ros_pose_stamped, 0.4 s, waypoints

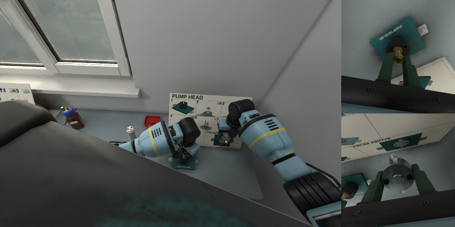R 526 -88 133, 1 0 -100, 31 -95 0, 52. L 389 77 90, 1 0 -100, 44 90 0, 19. Base. Head 22 48. Camera 83 30 721, 62 25 -74, 37 -93 0
right_pose: {position: {x: 0.5256, y: -0.0882, z: 0.1326}, orientation: {x: 0.988, y: 0.154, z: 0.003, w: 0.001}}
right_gripper: {position: 0.0518}
left_pose: {position: {x: 0.3886, y: 0.0772, z: 0.0896}, orientation: {x: 0.227, y: 0.974, z: 0.000, w: 0.004}}
left_gripper: {position: 0.0190}
base: {forward: 0.0000, left: 0.0000, turn_left: 0.000}
head: {pan: 0.384, tilt: 0.839}

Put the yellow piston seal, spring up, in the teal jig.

right_pose: {position: {x: 0.5255, y: -0.0882, z: 0.1336}, orientation: {x: 0.988, y: 0.154, z: 0.003, w: 0.001}}
right_gripper: {position: 0.0418}
left_pose: {position: {x: 0.3860, y: 0.0772, z: 0.0771}, orientation: {x: 0.231, y: 0.973, z: 0.000, w: 0.004}}
left_gripper: {position: 0.0000}
base: {forward: 0.0000, left: -0.0001, turn_left: 0.000}
